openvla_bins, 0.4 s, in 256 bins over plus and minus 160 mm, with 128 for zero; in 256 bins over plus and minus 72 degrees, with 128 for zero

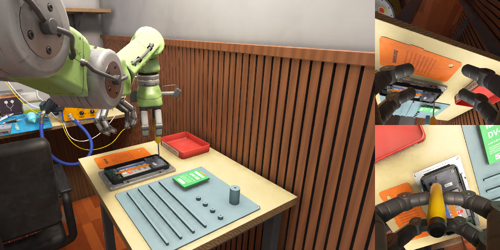R -106 30 800, 1 94 33, 21 33 -92, 11, tips 18 -14 130, 18 13 130, -18 6 129, -18 -6 129. L -223 16 921, 34 94 6, 60 -27 75, 60, tips 19 38 139, 18 -38 138, -18 -38 138, -18 38 138. Base. Camera 1218, 0 -94 -34

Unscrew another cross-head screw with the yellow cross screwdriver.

138 131 119 128 46 99 0 128 128 128 128 128 128 128 128 128 128 128 128 128 128 128 128 128 128 122 128 128 128 128 128 128 128 128 128 128 128 128 128 128 128
